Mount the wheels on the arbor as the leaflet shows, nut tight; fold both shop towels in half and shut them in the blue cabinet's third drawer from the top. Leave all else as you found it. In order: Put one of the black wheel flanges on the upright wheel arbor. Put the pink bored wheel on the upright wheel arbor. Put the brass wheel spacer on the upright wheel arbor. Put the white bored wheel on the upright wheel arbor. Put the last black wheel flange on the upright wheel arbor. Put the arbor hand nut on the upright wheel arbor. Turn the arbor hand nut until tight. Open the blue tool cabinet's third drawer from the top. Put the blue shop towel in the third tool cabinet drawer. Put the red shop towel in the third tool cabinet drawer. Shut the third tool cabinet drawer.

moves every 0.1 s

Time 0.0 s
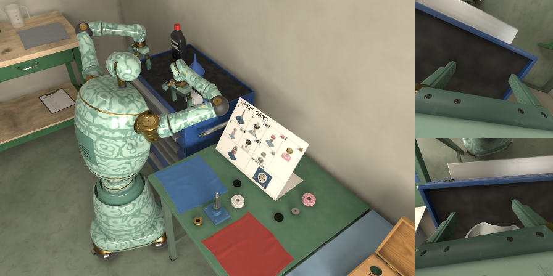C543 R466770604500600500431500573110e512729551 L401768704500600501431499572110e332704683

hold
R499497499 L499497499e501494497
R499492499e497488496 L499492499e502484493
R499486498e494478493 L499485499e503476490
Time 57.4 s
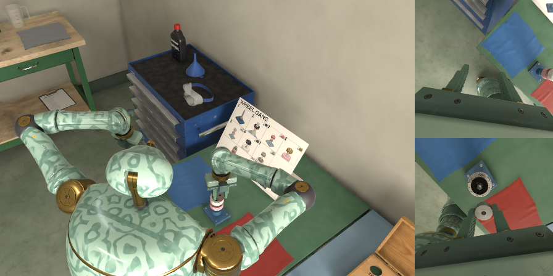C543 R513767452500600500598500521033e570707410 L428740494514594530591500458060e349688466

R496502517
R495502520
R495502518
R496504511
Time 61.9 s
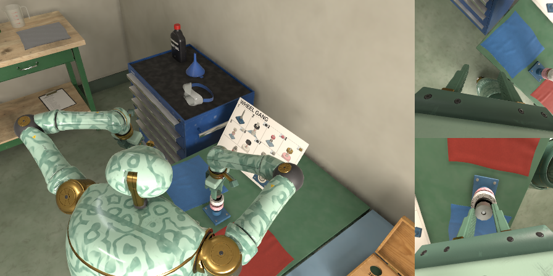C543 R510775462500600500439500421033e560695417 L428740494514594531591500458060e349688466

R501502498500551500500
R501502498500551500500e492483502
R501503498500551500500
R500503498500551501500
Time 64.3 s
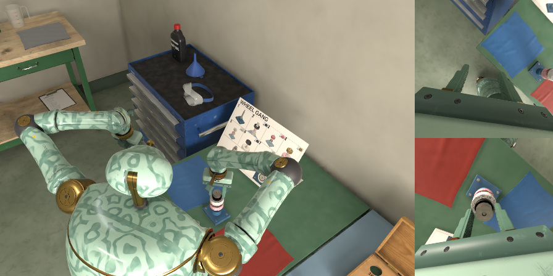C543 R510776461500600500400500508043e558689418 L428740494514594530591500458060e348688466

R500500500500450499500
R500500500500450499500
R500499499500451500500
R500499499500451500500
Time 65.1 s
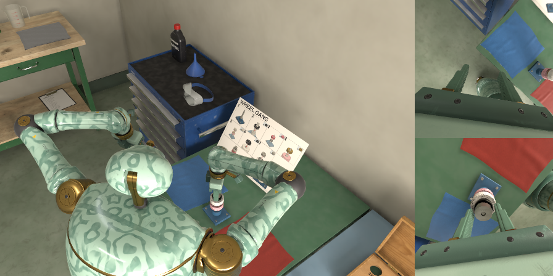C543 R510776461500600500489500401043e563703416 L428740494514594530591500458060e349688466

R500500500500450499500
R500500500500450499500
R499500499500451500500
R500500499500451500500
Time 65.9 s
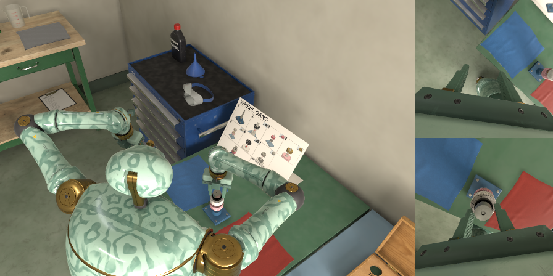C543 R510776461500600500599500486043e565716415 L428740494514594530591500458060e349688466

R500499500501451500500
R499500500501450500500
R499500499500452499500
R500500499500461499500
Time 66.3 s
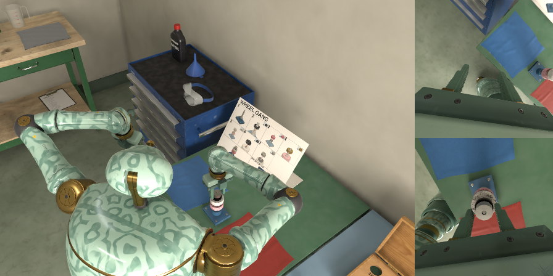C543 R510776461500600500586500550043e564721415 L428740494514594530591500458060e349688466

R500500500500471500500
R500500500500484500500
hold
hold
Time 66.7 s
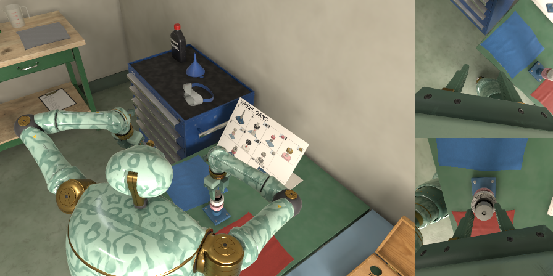C543 R510776462500600500569500572043e564723414 L428740494514594530591500458060e349688466

R500499499500515500481
R500500499500530500500
R499500499500540501500
R499499499500548501500
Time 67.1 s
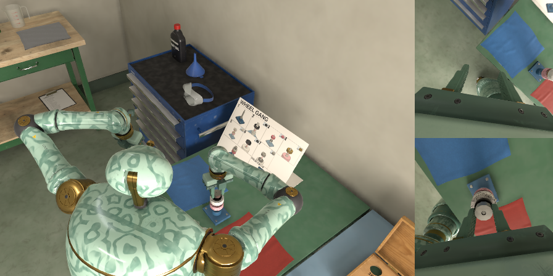C543 R510776462500600500595500531033e564720415 L428740494514594531591500458060e349688466

R500499499500552500500
R500499500500552501500
R500500500500552501500
R500500500500552501500
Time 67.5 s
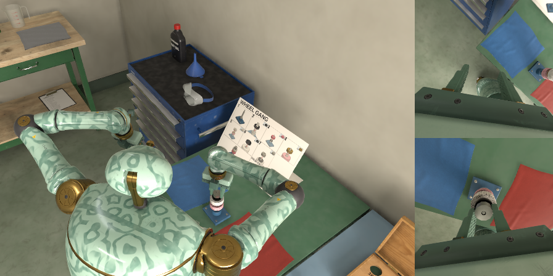C543 R510776461501600500592500462033e564714415 L428740494514594531591500458060e349688466

R500500500500552501500
R501500499500553501500
R501500499500553501500
R501500499500552501500
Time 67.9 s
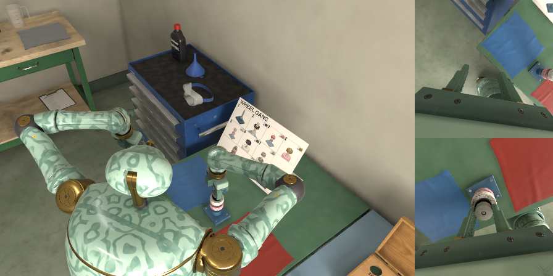C543 R510776462500600500527500404033e564707416 L428740495514594530591500458060e348688466

R501500499500552501500
R501499499500552500500
R501500499500552500500
R501500499500552500500
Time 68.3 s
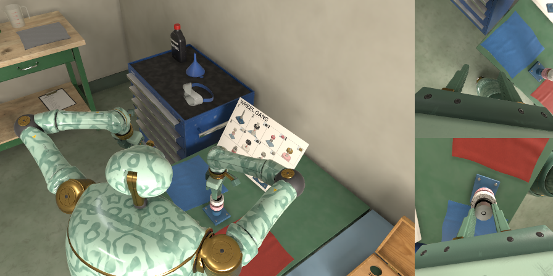C543 R510776462500600500449500414033e562701417 L428740494514594530591500458060e349688466

R501500498500552500500
R501500498500553500500
R501500498500552501500
R501500498500552501500
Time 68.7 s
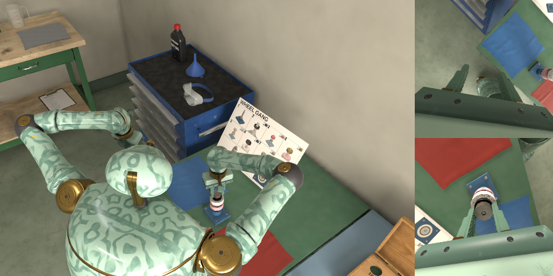C543 R510776462500600501403500478033e560695417 L428740494514594530591500458060e349688466

R500500498500552500500e492481502
R500500498499552501500
R500500498499552501500
R500500498500552501500
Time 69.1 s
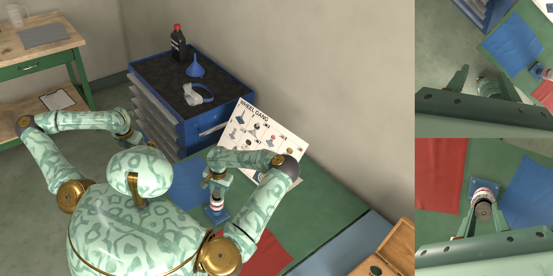C543 R510776462500600500411500546033e556687418 L428740495514594530591500458060e349688466

R500500498500552501500
R499500498500550501500
R499500498500540501500
R499500498500529501500
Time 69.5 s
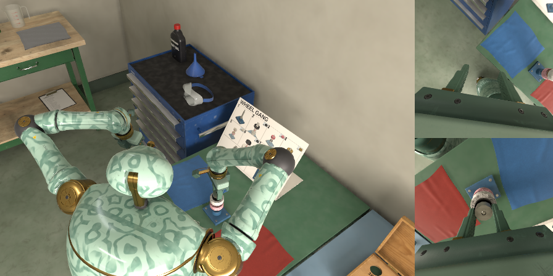C543 R511776462500600500470500595033e551680419 L428740494514594530591500458060e349688466

R499500499500516500500
hold
hold
R499500499500491500510
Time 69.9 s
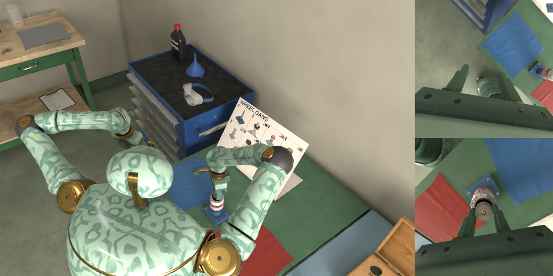C543 R511776462501600500477501597033e550679419 L428740494514594530591500458060e349688466

R499500499500480500500
R500500499500466500500
R500499499500453500500
R500499499500447500500e513515497
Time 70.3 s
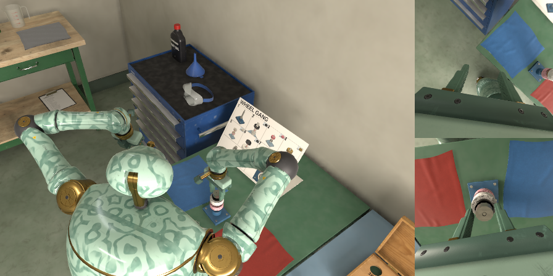C543 R510776461500600500427500568043e554684419 L428740494514594530591500458060e348688466

R500500500500447500500
R500500500500447500500
R500500500500446500500
R500500500500446500500
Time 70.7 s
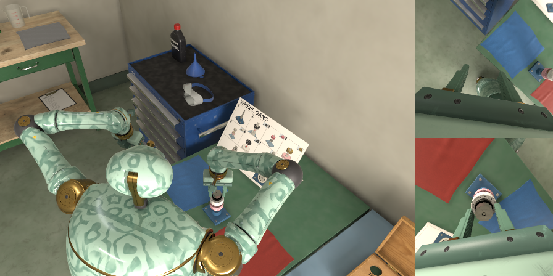C543 R510776462500600499400500492043e559691418 L428740494514594530591500458060e348688466

R500500499501447499500
R500500499501447499500
R500500499500446500500
R500500500500447500500
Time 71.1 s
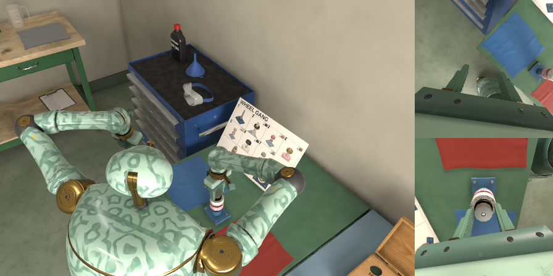C543 R510776461500600500431500428043e562699417 L428740494514594530591500458060e348688466

R500499500500447499500
R500499500500446499500
R500500499500447500500
R500500499500447500500e503512498
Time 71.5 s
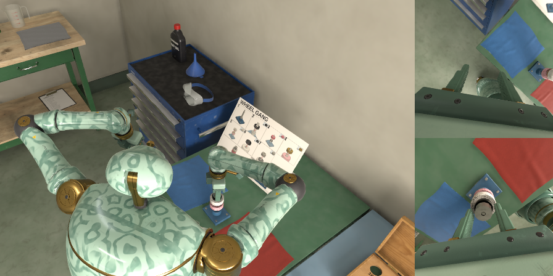C543 R510776461500600499516499401043e564706416 L428740494514594530591500458060e348688466

R500500499501447500500
R500500500501446500500
R500500500500446499500
R500500500500447499500
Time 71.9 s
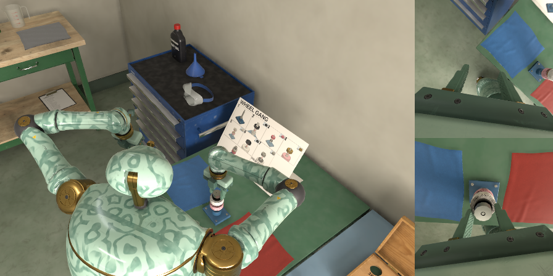C543 R510776462500600500584499446043e564712416 L428740494514594530591500458060e348688466

R499500499501447500500
R500500499501447500500
R500500499500446500500
R500500500500446500500
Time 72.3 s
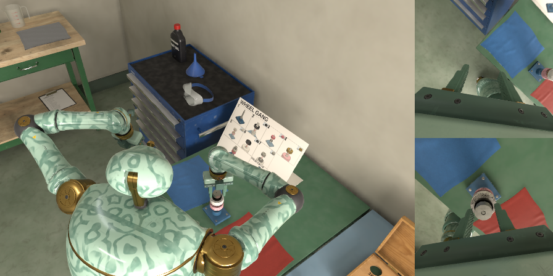C543 R510776461500600500597500525043e565718415 L428740494514594530591500458060e348688466

R499500500501449500500
R500499500501459500500
R500499499500471499500
R500500499500484499500
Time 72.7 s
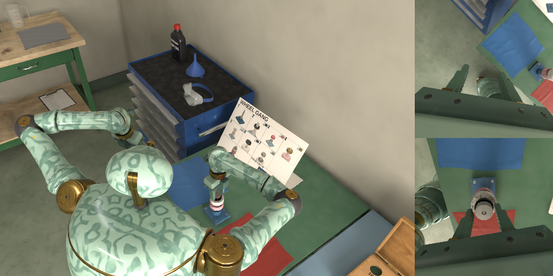C543 R510776461500600500569500573043e564723414 L428740494514594530591500458060e348688466

R500500500500495500500
hold
hold
R499500499500514500481
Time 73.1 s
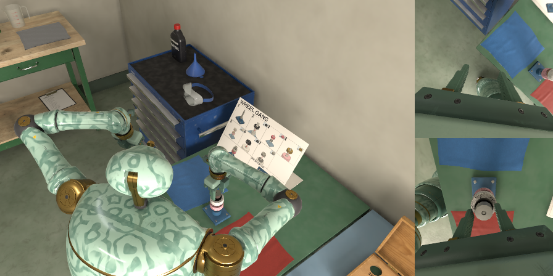C543 R510776462500600500567500574043e564723414 L428740494514594530591500458060e348688466

R499500499500530500500
R500499500500541500500
R499499499500549501500
R500499499500552501500
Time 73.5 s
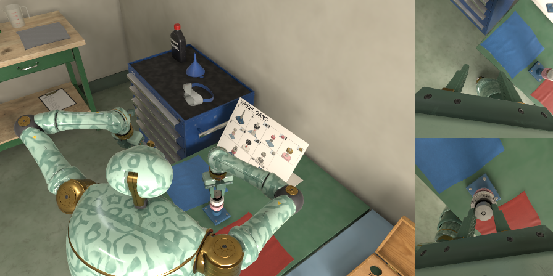C543 R510776461500600500597500524033e564719415 L428740494514594530591500458060e349688466

R500499500500552501500
R500499500499552501500
R500499500499553501500
R500499500500553501500
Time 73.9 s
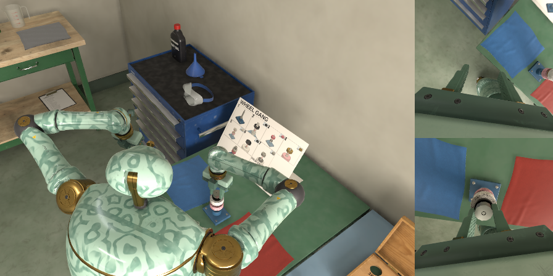C543 R510776462500600500578500438033e564712416 L428740494514594530591500458060e348688466

R501499500500553500500
R501499499500553500500
R501499499500553500500
R501499499500552501500
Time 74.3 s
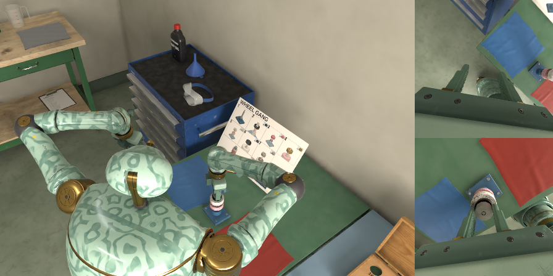C543 R510776462500600500518500402033e563706417 L428740495514594530591500458060e348688466

R501499499500552501500
R501499499500552500500
R501499499500553500500
R501499498500553500500
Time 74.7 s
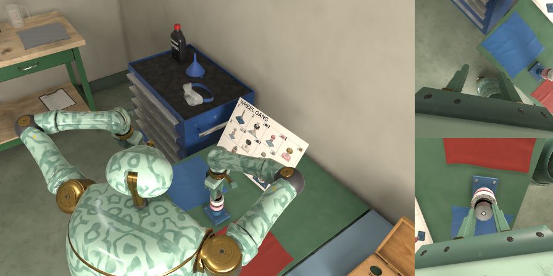C543 R510776462500600500433500425033e562699417 L428740495514594530591500458060e349688466

R501499498500552500500
R501499498500552500500
R501499498500553500500
R500499498500553501500
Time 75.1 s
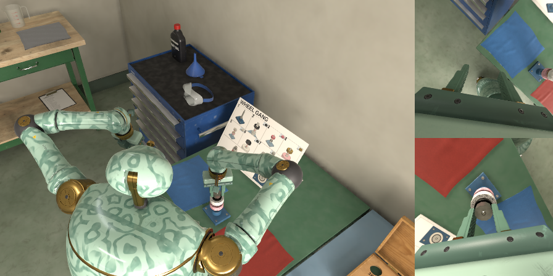C543 R510776462500600500400500497033e559693418 L428740495514594530591500458060e349688466

R500499498500552501500
R500499498500552501500
R500499498500552501500
R500499498500553501500
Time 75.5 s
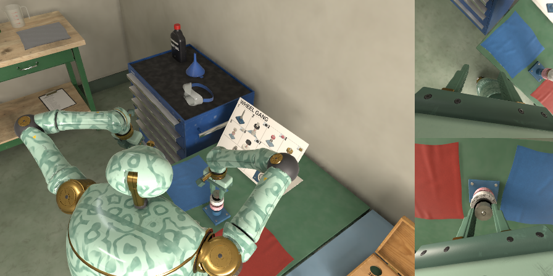C543 R510776462501600500429500571033e555685419 L428740494514594530591500458060e349688466

R499499498500550501500
R499499498500541501500
R499499498500529501500
R499499499500515501500
